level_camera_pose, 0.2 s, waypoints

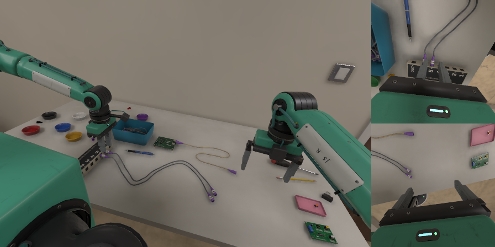R 269 359 381, 0 100 0, 95 0 -31, 110. L -274 466 572, 1 100 2, -23 2 -97, 28. Base. Camera 1346, 5 50 86, 100 -10 0
R567590345500600500595500469110 L431616393501600502477502403028 B500500500

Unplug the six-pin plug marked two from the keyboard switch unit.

L430618393501600501477502403019
